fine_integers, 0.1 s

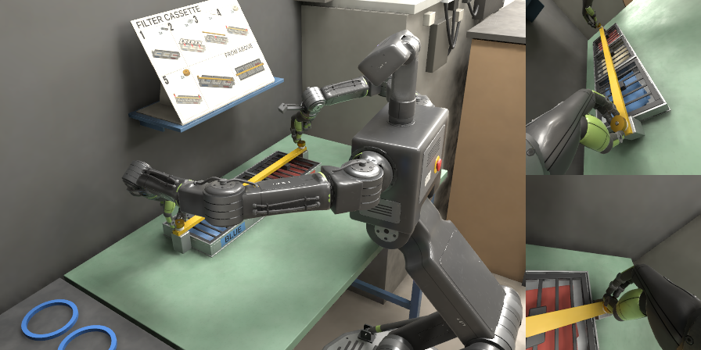R 484 -314 102, 3 0 -100, 72 -70 2, 2, tips 26 46 120, 24 62 125, 6 65 126, -10 42 57, -22 42 52. L 553 303 97, 0 1 -100, -6 100 1, 23, tips 17 -27 124, 23 -68 125, 6 -62 124, -10 -43 56, -22 -42 51. Base. Camera -328 1231 915, 47 -74 -48, -86 -51 -5
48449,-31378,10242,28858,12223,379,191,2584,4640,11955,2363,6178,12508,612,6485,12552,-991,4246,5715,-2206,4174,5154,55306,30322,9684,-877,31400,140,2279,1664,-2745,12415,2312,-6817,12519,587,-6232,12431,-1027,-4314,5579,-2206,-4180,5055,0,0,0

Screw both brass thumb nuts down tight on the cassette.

47936,-31305,10201,28859,12366,144,4498,1480,1893,12460,2361,7380,12557,613,7371,12556,-992,4050,6476,-2096,3953,5830,55125,30211,9842,-696,31435,133,2690,1637,-2628,12389,2337,-6983,12510,601,-6410,12420,-1066,-4264,5549,-2149,-4132,5086,-7,1,-1
